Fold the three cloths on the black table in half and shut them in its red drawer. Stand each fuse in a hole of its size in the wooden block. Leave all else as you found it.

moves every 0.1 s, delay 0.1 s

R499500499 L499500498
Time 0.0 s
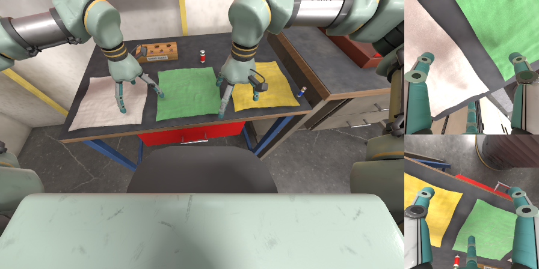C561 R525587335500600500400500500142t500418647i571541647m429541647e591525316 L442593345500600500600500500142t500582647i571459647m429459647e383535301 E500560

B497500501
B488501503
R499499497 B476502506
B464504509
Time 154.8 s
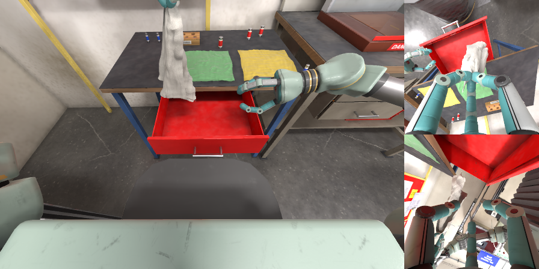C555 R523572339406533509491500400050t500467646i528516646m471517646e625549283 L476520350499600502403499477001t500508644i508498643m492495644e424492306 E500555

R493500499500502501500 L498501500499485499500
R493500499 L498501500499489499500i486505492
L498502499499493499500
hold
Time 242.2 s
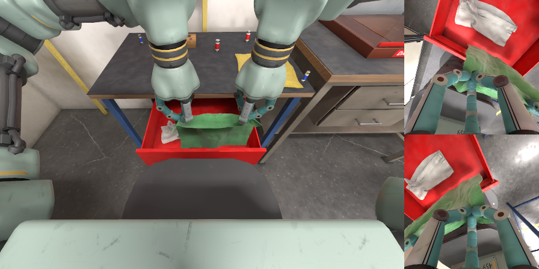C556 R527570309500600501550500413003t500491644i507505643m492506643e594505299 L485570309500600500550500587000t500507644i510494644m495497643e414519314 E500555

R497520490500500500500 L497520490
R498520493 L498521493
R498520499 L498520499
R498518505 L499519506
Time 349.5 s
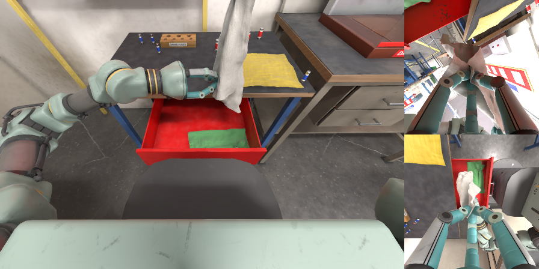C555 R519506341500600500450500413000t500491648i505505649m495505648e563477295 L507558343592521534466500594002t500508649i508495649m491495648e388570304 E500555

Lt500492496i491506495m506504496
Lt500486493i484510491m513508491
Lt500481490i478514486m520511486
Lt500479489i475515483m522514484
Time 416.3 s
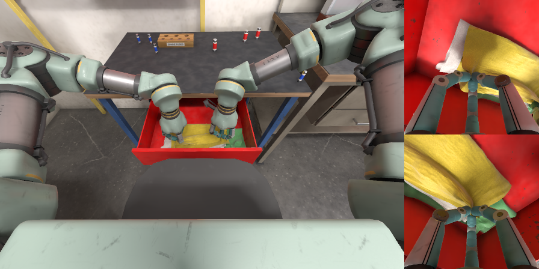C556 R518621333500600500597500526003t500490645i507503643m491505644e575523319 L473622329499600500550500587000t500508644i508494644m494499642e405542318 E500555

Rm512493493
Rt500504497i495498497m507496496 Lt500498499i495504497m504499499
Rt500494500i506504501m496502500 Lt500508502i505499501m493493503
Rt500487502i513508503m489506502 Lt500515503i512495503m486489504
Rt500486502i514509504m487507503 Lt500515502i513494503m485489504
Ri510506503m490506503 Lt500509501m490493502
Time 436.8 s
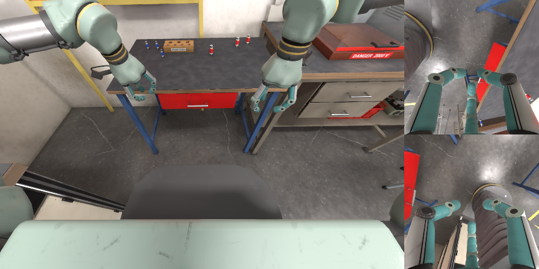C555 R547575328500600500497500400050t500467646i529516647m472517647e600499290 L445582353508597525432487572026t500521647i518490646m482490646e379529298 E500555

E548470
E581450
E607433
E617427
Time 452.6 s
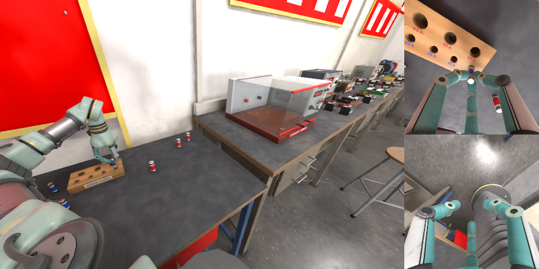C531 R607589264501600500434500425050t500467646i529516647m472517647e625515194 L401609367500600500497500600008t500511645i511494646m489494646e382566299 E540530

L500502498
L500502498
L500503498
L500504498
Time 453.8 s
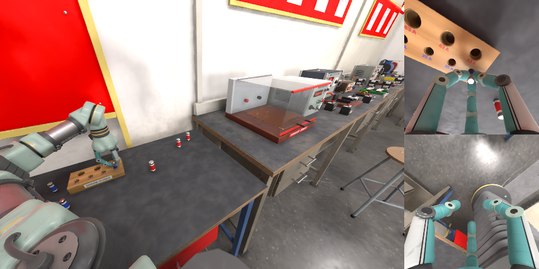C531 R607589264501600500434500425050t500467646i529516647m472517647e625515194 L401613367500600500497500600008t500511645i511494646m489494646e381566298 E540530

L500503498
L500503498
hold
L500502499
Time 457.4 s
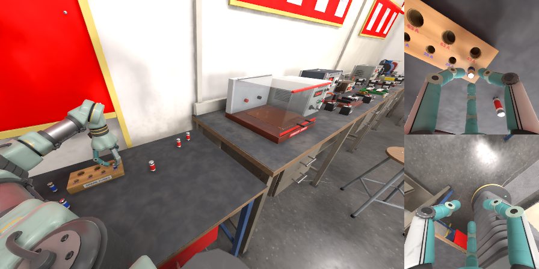C531 R607589264501600500434500425050t500467646i529516647m472517647e625515194 L401611367500600500497500600029t500523647i520489646m481489646e381565298 E540530

L501495498
hold
hold
hold
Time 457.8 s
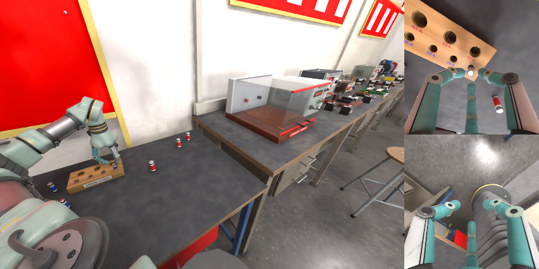C531 R607589264501600500434500425050t500467646i529516647m472517647e625515194 L401609367500600500497500600029t500523647i520489646m481489646e382564298 E540530

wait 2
L496498491
L492497482
L485496470
L481496460e489503473
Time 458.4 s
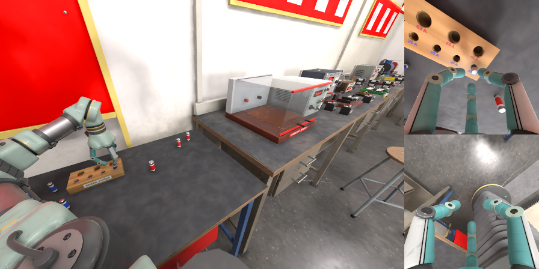C531 R607589264501600500434500425050t500467646i529516647m472517647e625515194 L400608364500600500497500600029t500523647i520489646m481489646e381564296 E540530

L477496452e487504465
L475496448e487505459
L474496447e488502456
L474497447e490501455
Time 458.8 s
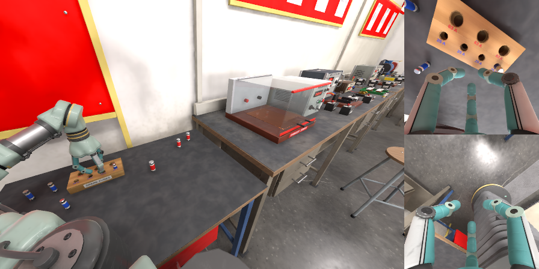C531 R607589264501600500434500425050t500467646i529516647m472517647e625515194 L393607350500600500496500600029t500523647i520489646m481489646e376565283 E540530

L475498448500499500500e493502458
L475498450
L477499454
L480501459
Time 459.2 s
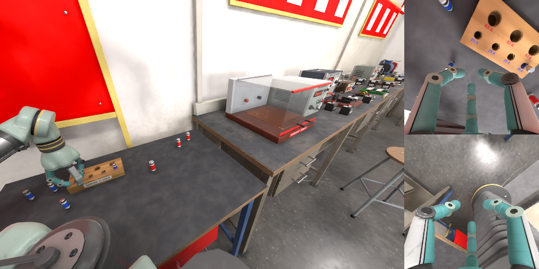C531 R607589264501600500434500425050t500467646i529516647m472517647e625515194 L385607334500600501496499600029t500523647i520489646m481489646e373566266 E540530

L485505467
L489510475
L493513485
L496514492
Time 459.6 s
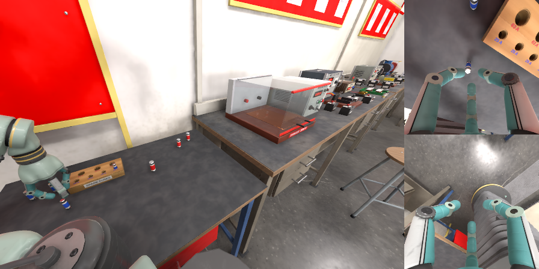C530 R607589264501600500434500425050t500467646i529516647m472517647e625515195 L380608325500600500496500600029t500523647i520489646m481489646e373566254 E540530

L498514496e500511506
L500514498e500512508
L500513499e500512509
L501512499e500510509
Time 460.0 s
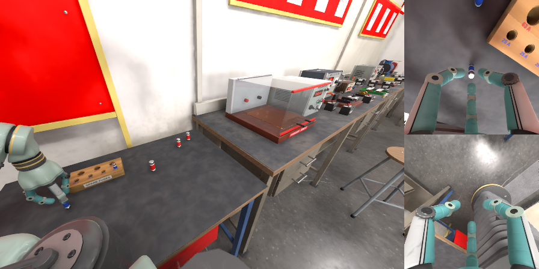C530 R607589264501600500434500425050t500467646i529516647m472517647e625515195 L379613323500600500496500600029t500523647i520489646m481489646e373568252 E540530

L500510499e500508509
L500509498e500507509
Le500505509
hold
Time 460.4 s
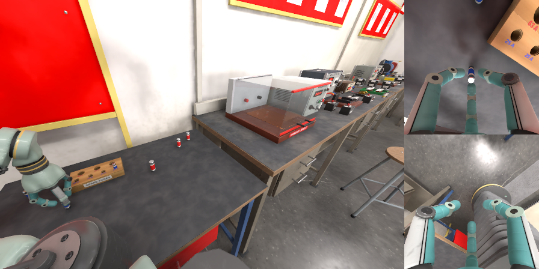C530 R607589264501600500434500425050t500467646i529516647m472517647e625515195 L379617323500600500496500600029t500523647i520489646m481489646e373571252 E540530

hold
hold
hold
Lt500495500i497502500m504502500
hold
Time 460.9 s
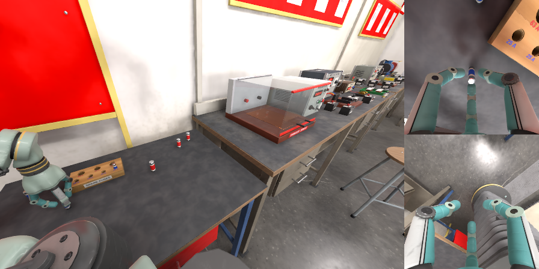C530 R607589264501600500434500425050t500467646i529516647m472517647e625515195 L379617323500600500496500600029t500522647i520489646m481489646e373572251 E540530

Lt500495500i497502500m504502500
Lt500495500i496502500m504503500
Lt500495500m504503500
Lt500495500i496502500m504503500
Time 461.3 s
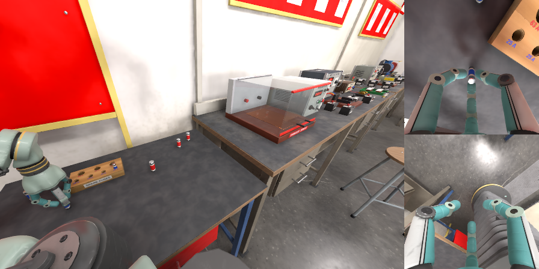C530 R607589264501600500434500425050t500467646i529516647m472517647e625515195 L379617323500600500496500600018t500516647i516491646m485491647e373572251 E540530

Lt500495500i496502500m505502500
Lt500495500i496502500m505502500
Lt500499499i499501499m502501499
Lt500493495i490506494m510506493
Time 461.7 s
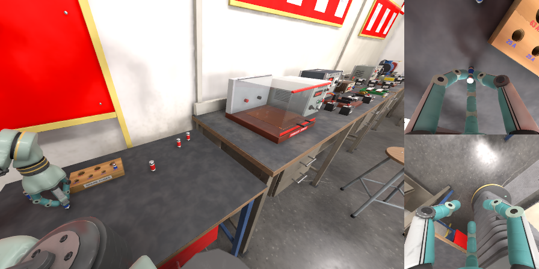C530 R607589264501600500434500425050t500467646i529516647m472517647e625515195 L379617323500600500496500600011t500511647i513492647m488493648e373572251 E540530

Lt500486491i482511488m519511487
Lt500481489i477513484m523514483
Lm522513484
Lt500483490
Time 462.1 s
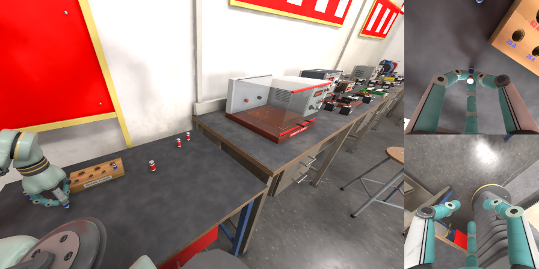C530 R607589264501600500434500425050t500467646i529516647m472517647e625515195 L379617323500600500496500600008t500510645i512493645m490494646e373572251 E540530

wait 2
L501492499
L501483500
L502471503
L503465509
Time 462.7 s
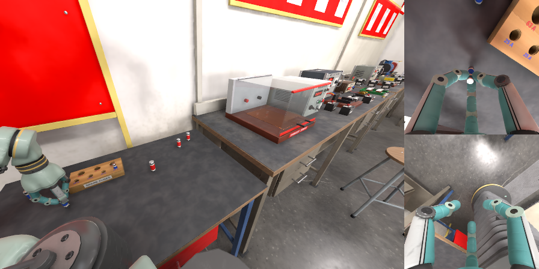C530 R607589264501600500434500425050t500467646i529516647m472517647e625515195 L379614323500600500496500600008t500510645i512493645m490494646e373571252 E540530

L508468520e498480536
L511476532e499486547
L515486543e502493558
L518493550e505495564
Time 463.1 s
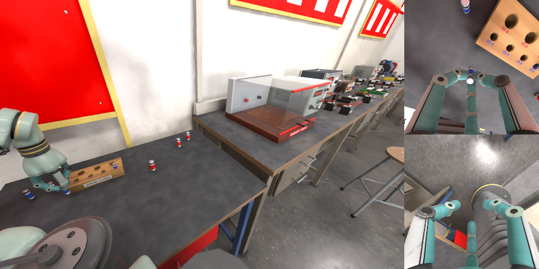C530 R607589264501600500434500425050t500467646i529516647m472517647e625515195 L381605330500600500496500600008t500510645i512493645m490494646e372564258 E540530

L519498555e509498568
L520499556e513499568
L519500552e515499564
L517500545e516500557
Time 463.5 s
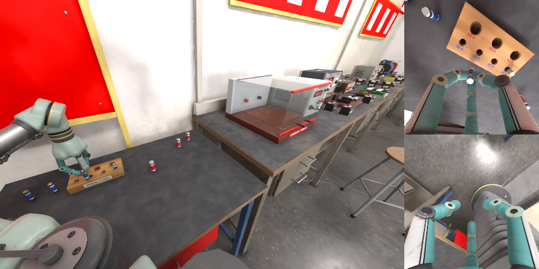C531 R607589264501600500434500425050t500467646i529516647m472517647e625515194 L387604348500600500496500600008t500510645i512493645m490494646e374563276 E540530

L513505535
L509508525
L505508514
hold
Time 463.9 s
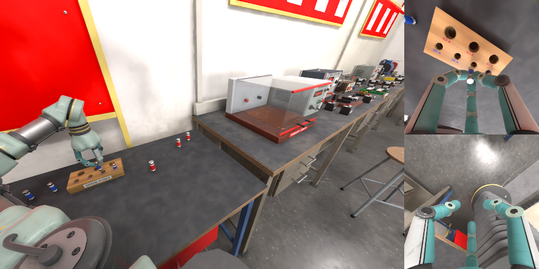C531 R607589264501600500434500425050t500467646i529516647m472517647e625515194 L391606359500600500496500600008t500510645i512493645m490494646e378563289 E540530

hold
hold
Lt500484491i477511485
L501499498500501500500
hold
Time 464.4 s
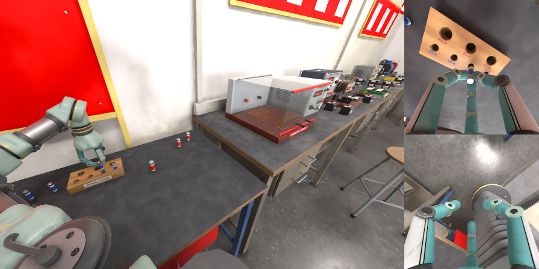C531 R607589264501600500434500425050t500467646i529516647m472517647e625515194 L391607360500600500496500600008t500510645i512493645m490494646e378563290 E540530

hold
hold
L500500498
L500503498
L499505498
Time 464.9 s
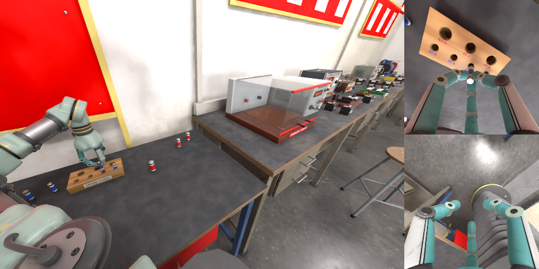C531 R607589264501600500434500425050t500467646i529516647m472517647e625515194 L391607360500600500497500600008t500510645i512493645m490494646e378563290 E540530

L500506498
L500505498
L500504498
L500504498
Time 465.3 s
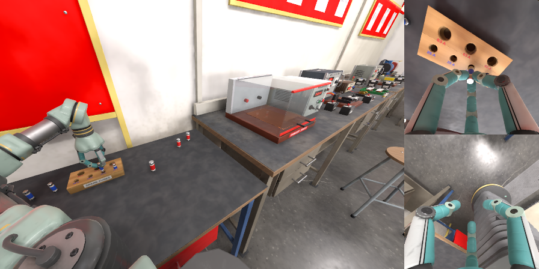C531 R607589264501600500434500425050t500467646i529516647m472517647e625515194 L391609360500600500496500600008t500510645i512493645m490494646e378564290 E540530

L500504498
L500505498
L500505498
L500506498
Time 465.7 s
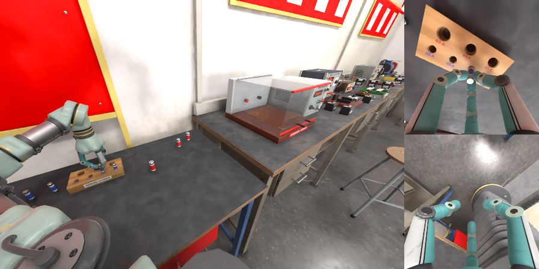C531 R607589264501600500434500425050t500467646i529516647m472517647e625515194 L391611360500600500497500600008t500510645i512493645m490494646e378564290 E540530

L501507499
L501507498
L501506498
L500505498
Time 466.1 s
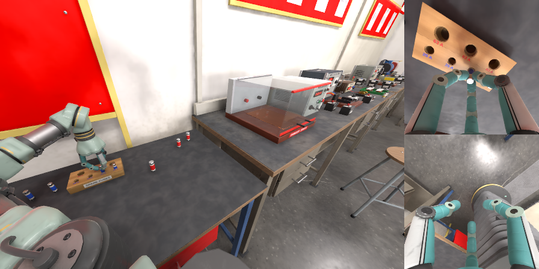C531 R607589264501600500434500425050t500467646i529516647m472517647e625515194 L391613360500600500496500600008t500510645i512493645m490494646e378565290 E540530

L500505498
L500504498
L500503498
L500502499
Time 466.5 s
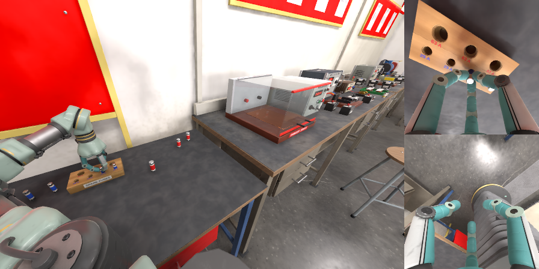C531 R607589264501600500434500425050t500467646i529516647m472517647e625515194 L391615360500600500497500600008t500510645i512493645m490494646e378566289 E540530

L500502499
L500502499
L501502498
L501502498
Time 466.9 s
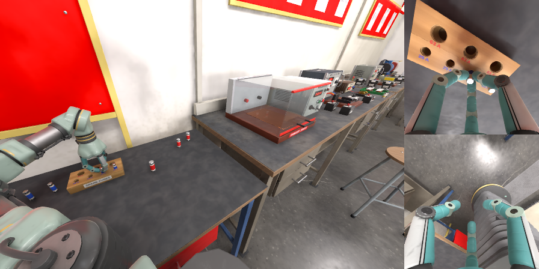C531 R607589264501600500434500425050t500467646i529516647m472517647e625515194 L391616360500600500496500600008t500510645i512493645m490494646e378566289 E540530

L500503498
L500499498
hold
hold
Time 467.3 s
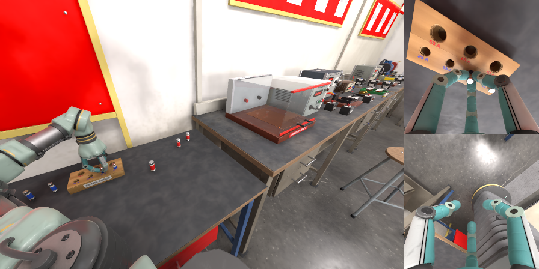C530 R607589264501600500434500425050t500467646i529516647m472517647e625515194 L391616360500600500496500600008t500510645i512493645m490494646e378566289 E540530

hold
R500500498
hold
Lt500488494i482509490m518510489
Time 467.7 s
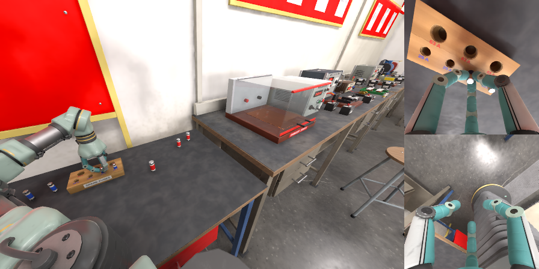C531 R607589264501600500434500425050t500467646i529516647m472517647e625515194 L391616360500600500497500600008t500510645i512493645m490494646e378566289 E540530

Lt500496498i494503497m506504497
Lt500501500i501500500m499500500
Lt500502500i502499500m498499500
Lt500503500i502498500m498498500
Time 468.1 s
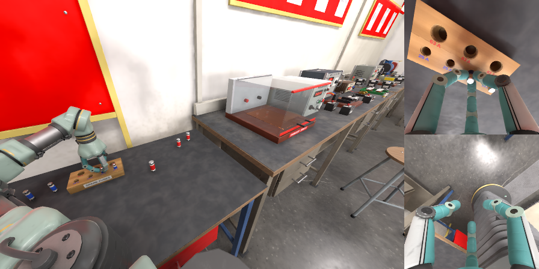C531 R607589264501600500434500425050t500467646i529516647m472517647e625515194 L391616360500600500497500600011t500512646i513492646m488494646e378566289 E540530

Lt500504500i503498500m497498500
Lt500510500i507496500m493496500
Li506497500
Li503498500m495497500
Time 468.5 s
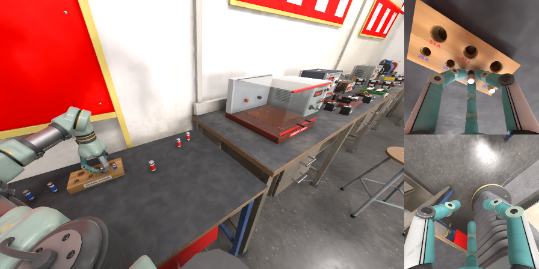C531 R607589264501600500434500425050t500467646i529516647m472517647e625515194 L391616360500600500496500600023t500519646i518490646m484491646e378566289 E540530

Li501500501
Li500500501
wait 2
L500496498t500500501
L500492498
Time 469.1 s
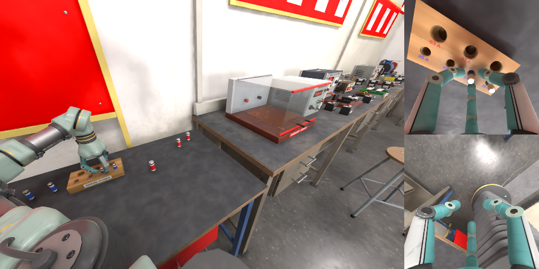C531 R607589264501600500434500425050t500467646i529516647m472517647e625515194 L391616360500600500497500600030t500523646i520488647m480489646e378566289 E540530

L500488498
L501485499
L501483499
L501484499
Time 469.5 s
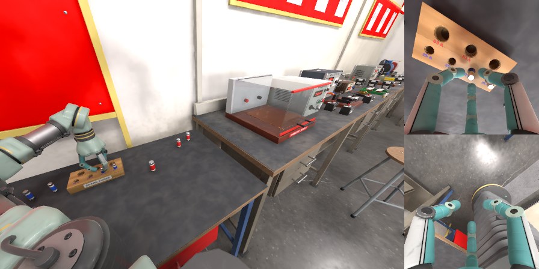C531 R607589264501600500434500425050t500467646i529516647m472517647e625515194 L391612360500600500496500600030t500523647i520488647m480489646e378565289 E540530

L500488498
hold
hold
hold
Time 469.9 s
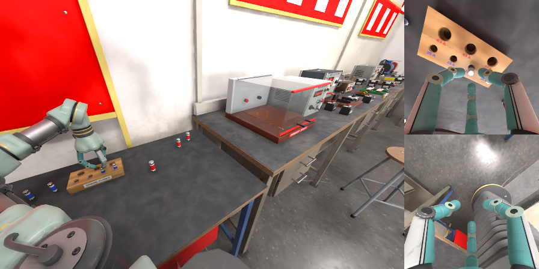C531 R607589264501600500434500425050t500467646i529516647m472517647e625515194 L391609360500600500497500600030t500523647i520488647m480489646e378563290 E540530

hold
L492498494
L483497489
L469496482
L459495478e495499486
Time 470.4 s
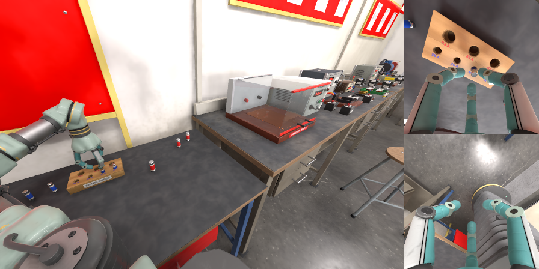C531 R607589264501600500434500425050t500467646i529516647m472517647e625515194 L388608358500600500497500600030t500523647i520488647m480489646e378562288 E540530

L451495474
L447496471
L445497470
L446498471500499500500
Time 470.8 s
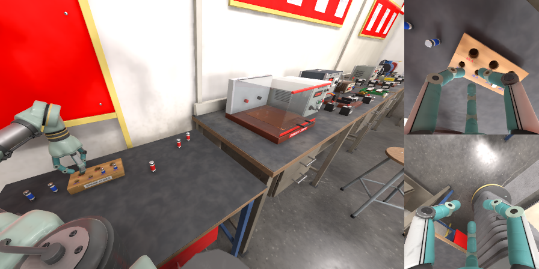C531 R607590264501600500434500425050t500467646i529516647m472517647e625515194 L373608351500600500496500600030t500523647i520488647m480489646e375562280 E540530

L450498473e499497491
L456500476
L465505480
L474509485
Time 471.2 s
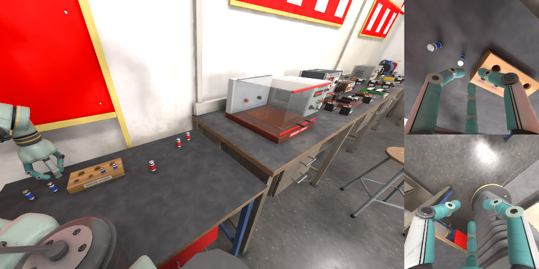C530 R607589264501600500434500425050t500467646i529516647m472517647e625515194 L357607343501600500496500600030t500523647i520488647m480489646e374559273 E540530

L485513490
L493514495
L498514497
L500513498
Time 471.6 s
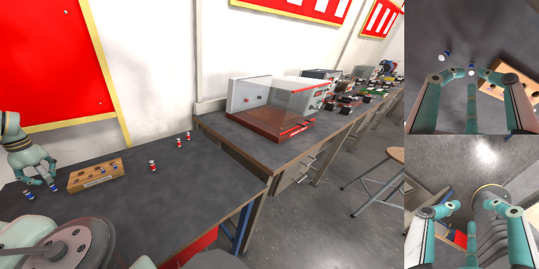C531 R607589264501600500434500425050t500467646i529516647m472517647e625515194 L352611340500600500496500600030t500523647i520488647m480489646e374560271 E540530

L501513498
L501512498
L500511499
L500509499
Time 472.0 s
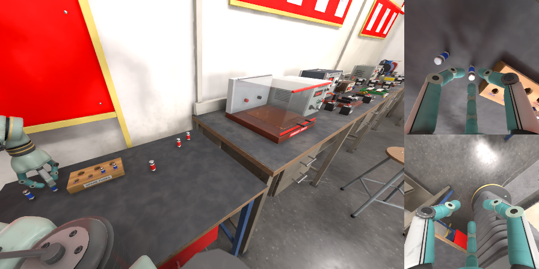C531 R607589264501600500434500425050t500467646i529516647m472517647e625515194 L352615340500600500496500600030t500523647i520488647m480489646e373562271 E540530

hold
hold
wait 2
Lt500495500i496502500m503502500
Lt500494500i495503500m504502500
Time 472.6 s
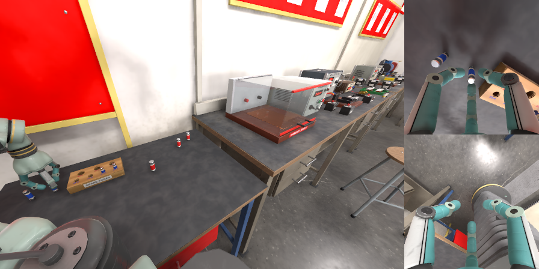C531 R607589264501600500434500425050t500467646i529516647m472517647e625515194 L352617340500600500496500600030t500523647i520488647m480489646e373564271 E540530

Lt500494500
Lt500494500i495503500m504502500
Lt500494500i495503500m504502500
Lt500494500i495503500m504502500
